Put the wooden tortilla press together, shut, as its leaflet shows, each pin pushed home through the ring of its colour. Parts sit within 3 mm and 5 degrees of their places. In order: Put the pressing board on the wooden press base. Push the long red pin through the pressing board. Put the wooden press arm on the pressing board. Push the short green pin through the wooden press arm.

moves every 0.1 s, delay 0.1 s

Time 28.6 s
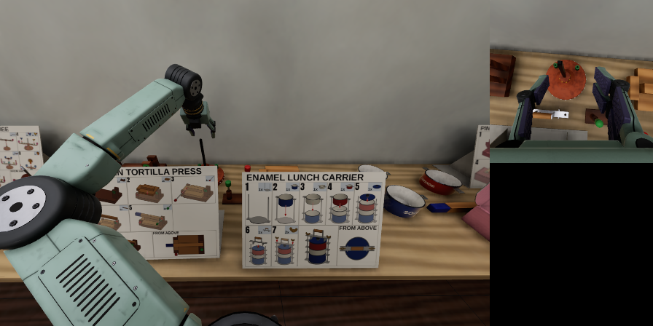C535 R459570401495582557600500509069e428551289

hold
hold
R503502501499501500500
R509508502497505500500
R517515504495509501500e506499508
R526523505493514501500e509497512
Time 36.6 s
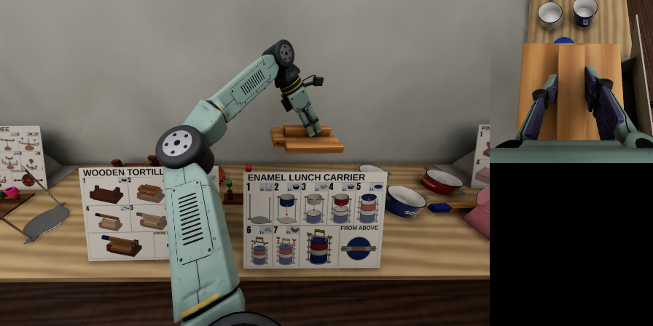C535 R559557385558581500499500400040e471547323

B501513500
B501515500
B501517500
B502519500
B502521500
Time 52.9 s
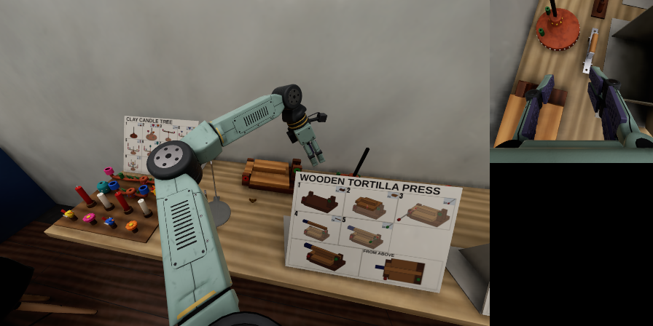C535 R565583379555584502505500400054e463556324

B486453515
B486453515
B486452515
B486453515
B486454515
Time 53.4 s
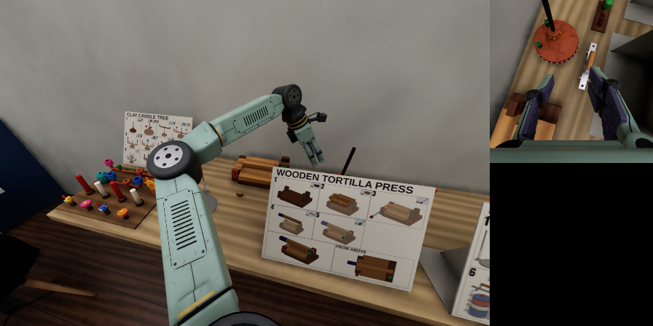C535 R565583379555584502505500400054e461556324

B486453515
B486452515
B486453515
B487455515
B487456515
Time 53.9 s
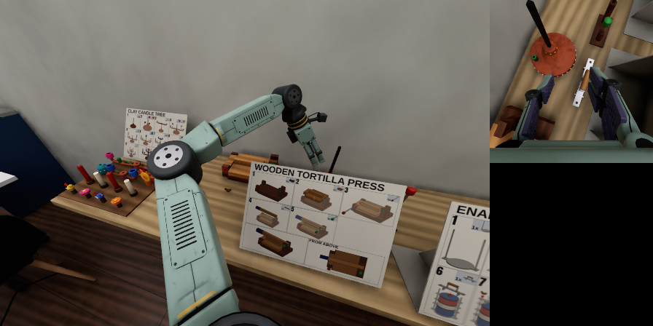C535 R565583379555584502505500400054e462556324

B487456514
B487456514
B487456514
B488458513
B488460513
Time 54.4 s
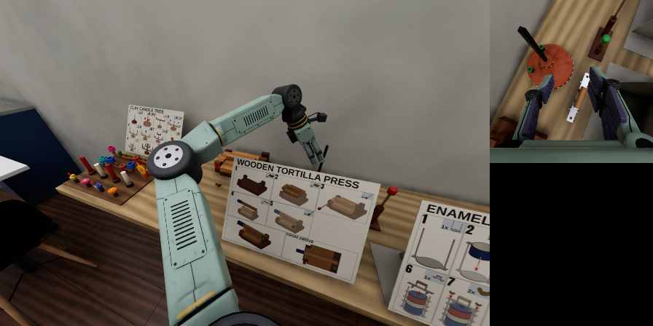C535 R565583379555584502505500400054e462556324

B488462513
B488463512
B489464511
B490464511
B490466511
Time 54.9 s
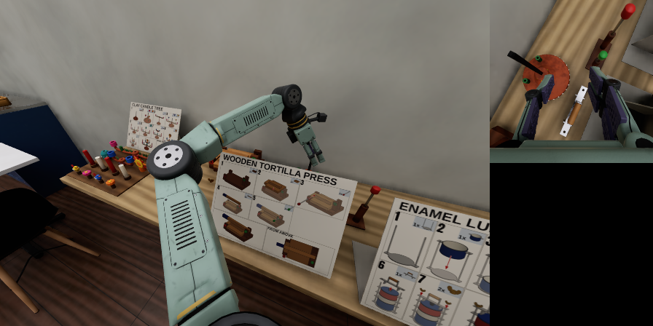C535 R565583379555584502505500400054e462556324

B491469510
B491470510
B491472509
B492473509
B493475508
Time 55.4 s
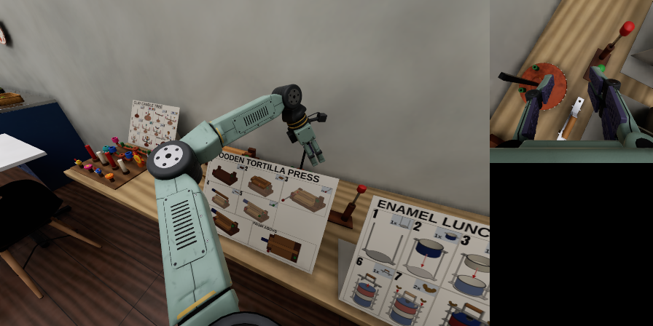C535 R565583379555584502505500400054e462556324

B493477507
B494480506
B494482506
B495484505
B496486505
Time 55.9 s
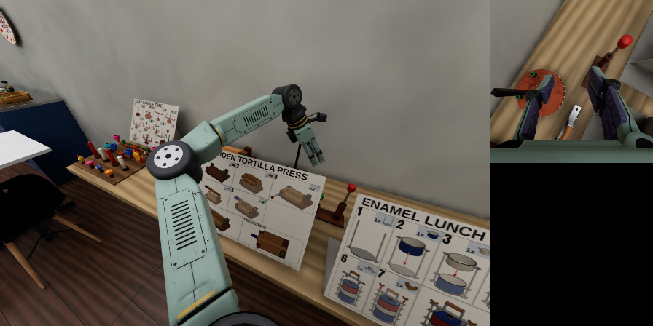C535 R565583379555584502505500400054e463556324

B497488504
B497490503
B497493502
B498495502
B499497501
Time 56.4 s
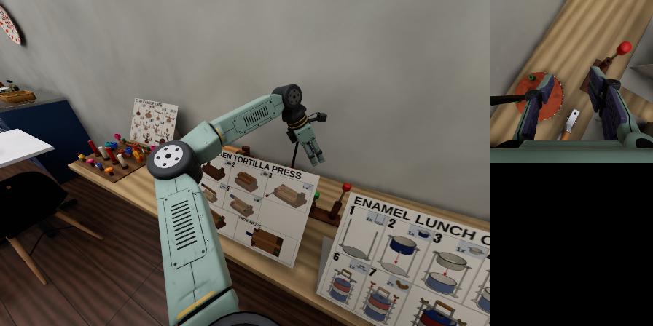C535 R565583379555584502505500400054e463556324

hold
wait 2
R500500499
R504500493500503498500e497498498
R509499482500508494500e492495494
R513498469500512489500e486492490
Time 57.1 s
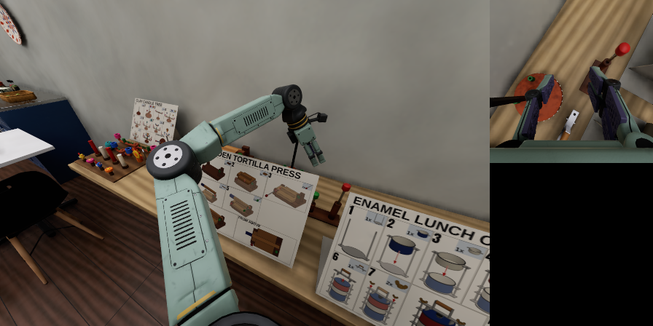C535 R566583378555583502504500400054e463555323

R515498460499513485500e482492487
R515498457498513484500e481489484
R511498463497510485500e483490485
R507498472497506488500e486492487
R504499483498503492500e491496492
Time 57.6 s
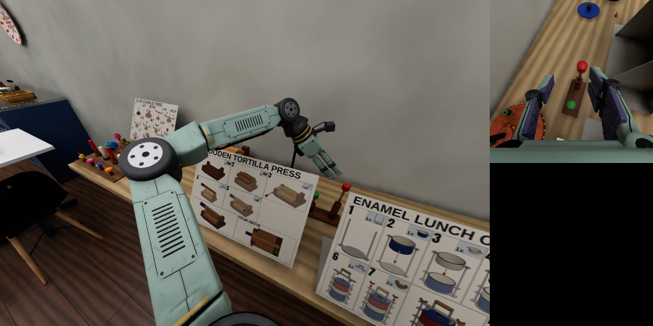C535 R573582359573567486482500402054e455550316

R502500493499501496500e496500497
hold
R500500500
hold
R501500500500500500488
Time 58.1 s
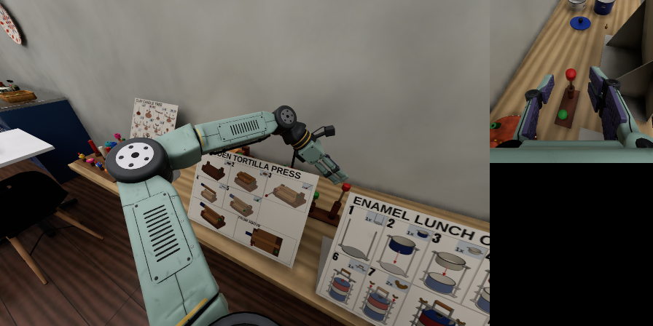C535 R574582354577561484480500402054e452549314

R509508499
R518517497
R522521495
R521521495
R516517496
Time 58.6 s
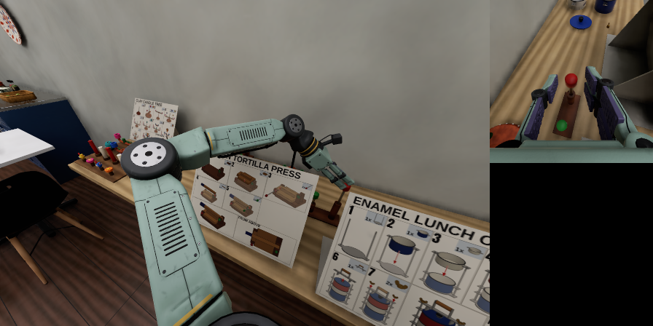C535 R582588353577561483479499402042e456551317

R511513498
R505507499
hold
R500500500
hold
hold
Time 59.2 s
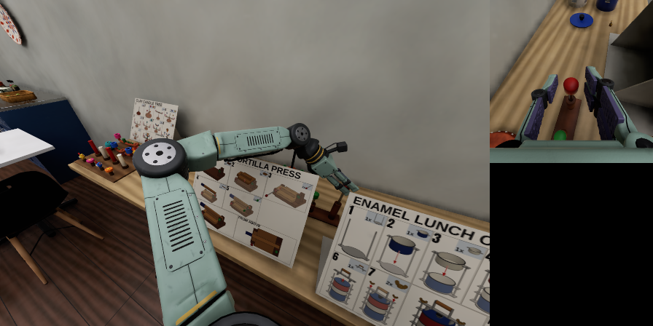C535 R586593352577561483479500402042e459552320

R500500500500500500460
R500500500500500500460
R500500500500500500460
R500500500500500500463
hold
hold
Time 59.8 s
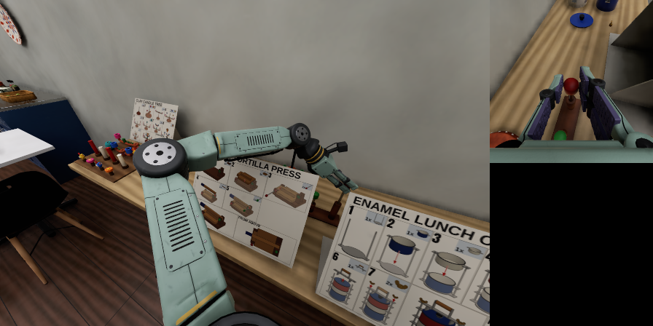C535 R586593352577561483479500402023e459552320

hold
hold
R500495500
R500485500
R500476500
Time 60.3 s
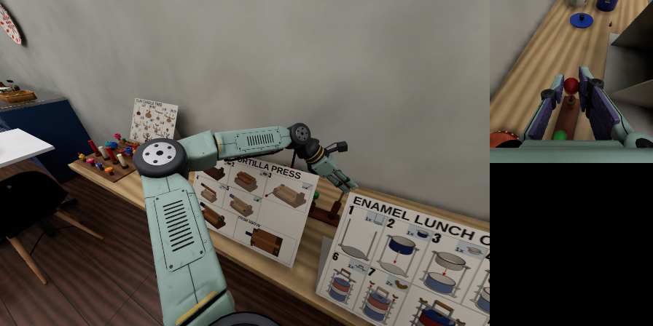C535 R586592352577561483479500402022e459552319

R500471500e501497499
R500469500e502497500
R500468500e502499501
R500465500e504499502
R500465500e505497501
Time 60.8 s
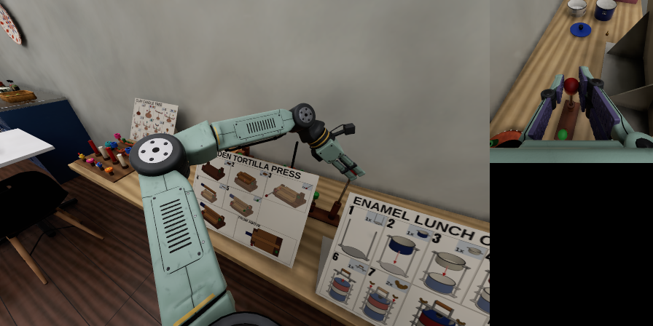C535 R586578352577562484480500402022e460549319

R500466500499498500500e504496500
R498471501495493501500e501496499
R495475503492488501500e497497497
R490476506490485501500e493499496
R486476507490484501500e491499494
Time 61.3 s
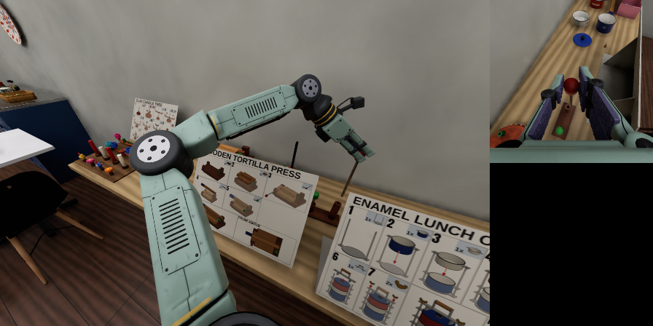C535 R585561353578562487489493401022e461547318

R482478509489484500500e489500493
R478480511489484499500e487501492
R475482513489484499500e484499489
R472483514489484498500e484503491
R470485515490485497500e483505490
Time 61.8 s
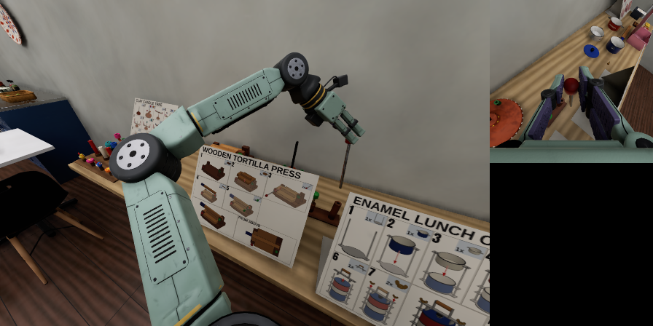C535 R574549358580560499519473406022e454547314

R467488517489485497500
R464489518489484496500
R462490518489484496500
R460492519489485496500
R460494519489485496500
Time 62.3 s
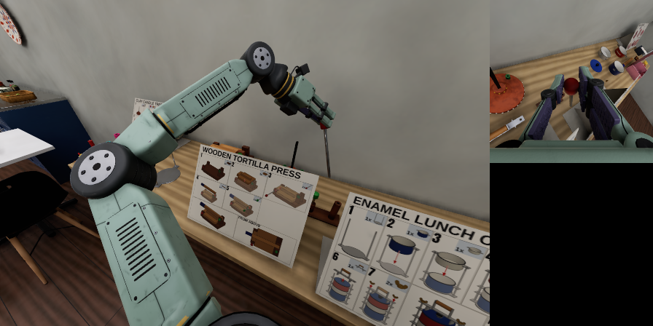C535 R556543367582556511542453422022e444548306

R459496519489485495500
R458497519490485495500
R457500519490485495500
R456502519489485495500
R457503519489485494500
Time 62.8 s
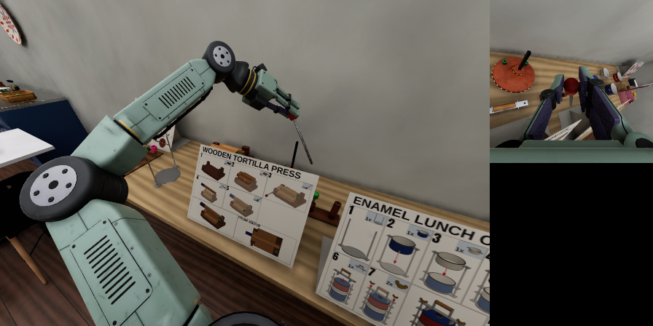C535 R533541377582551524556436447022e435549297

R458504518489485495500
R458506516489484495500
R460507514489485495500
R461509513489485495500
R464511512489485496500
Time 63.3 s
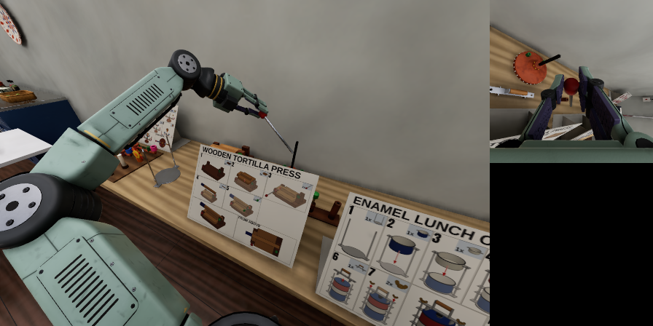C535 R510543386579549536558422479022e429550288

R466512511489484496500
R466512510489484495500
R467513509489485495500
R466514509489485496500
R468514508489485496500
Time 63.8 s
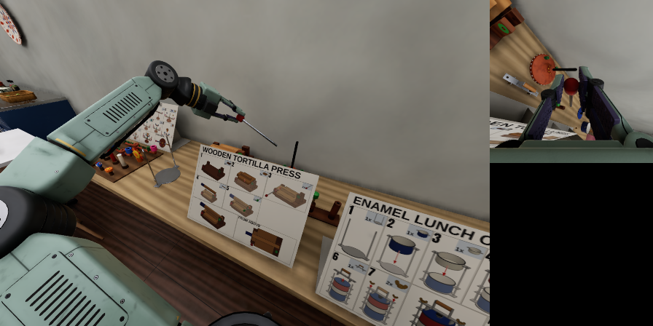C535 R491550392571551548552416512022e425549280

R467515508489484495500e496500491
R469515507490485495500e496502493
R468516507489484495500e497499492
R469517507489484496500
R471517506490484496500e499497494
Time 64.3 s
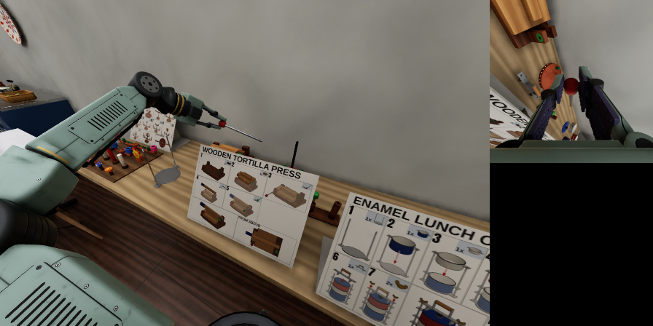C535 R474558396561556556537417542022e423549275

R471519506490484495500e497504495
R472519506490484495500e497504496
R472520505490484495500e499498496
R472520504491484495500e499498496
R473521504491484495500e497506498
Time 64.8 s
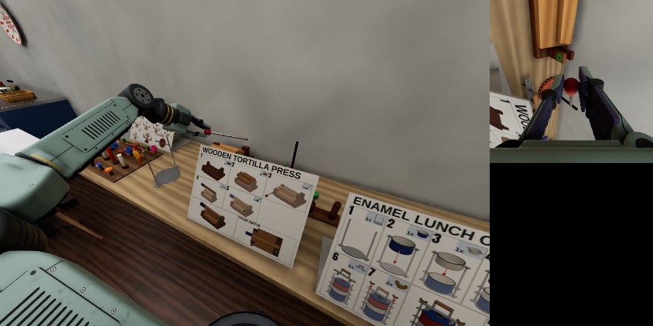C535 R459568399549562561513425565022e422549273

R474522504491484494500
R475523504491484494500
R476523503492484495500
R476524502492483494500
R476526502492483494500
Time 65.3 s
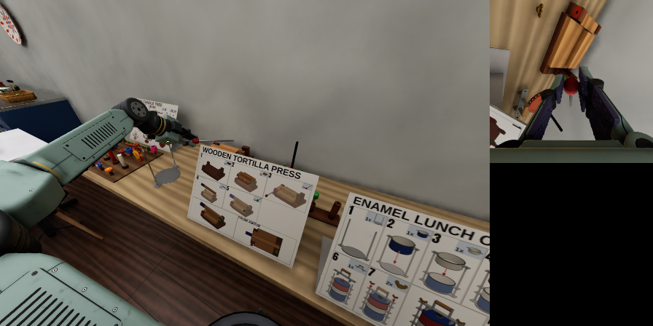C535 R445581401537567564484437576022e422549272

R477526502493484494500e497508500
R478527501493483494500e496510500
R478530501494483493500e498505500
R479530501494483493500e501499501
R480531500494483493500e501500502
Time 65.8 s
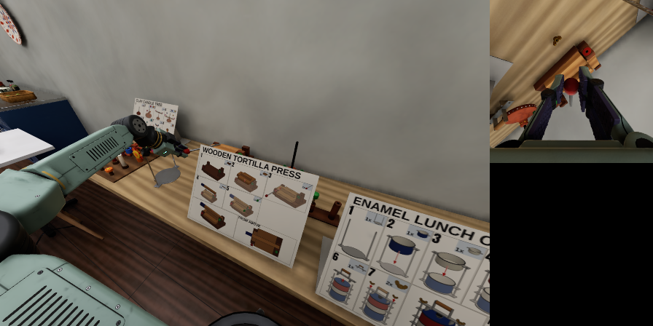C535 R432595401526572564453451574022e421552272

R481532500495483493500
R482533499496483493500
R482534499496483493500
R484533499496484493500
R486531498497485493500
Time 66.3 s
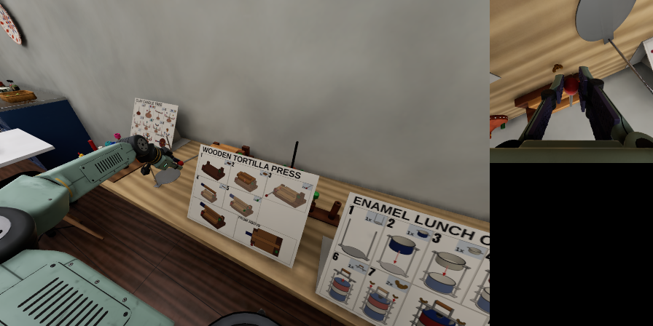C535 R422613401515575564426466558022e421552273

R490524498498489495500
R493516499499493497500
hold
R499501500500499500500
hold
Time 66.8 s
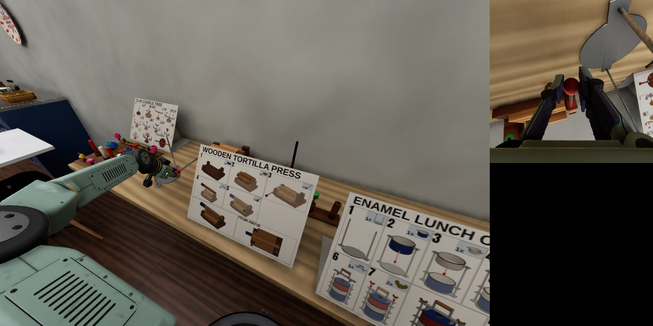C535 R417624401510576564415474545022e421554275

hold
R501503504500500499500
R502506509501499499500
R503507510
R503504508
